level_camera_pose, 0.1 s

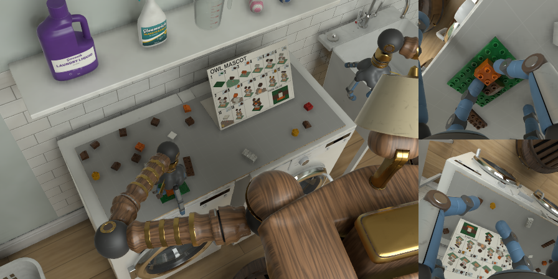R 654 1290 1089, 0 100 0, -97 0 -25, 44, tips 0 -32 179, 146 0 158, 0 32 179, -146 0 158. L -80 1635 847, -1 100 0, -87 -1 -49, 29, tips 0 25 178, 115 0 177, 0 -23 178, -115 0 177. Base. Camera 1674, 4 83 56, 100 -5 0
R663823522500600500403500475044t500500500i500500500m500500500r500500500 L480909462499600500413499451029t500500500i500500500m500500500r500500500 B500500500

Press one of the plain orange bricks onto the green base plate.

R663823522500600500403500475043i501500499r499500499 L480908462499600500413499451030t500501499m500499499
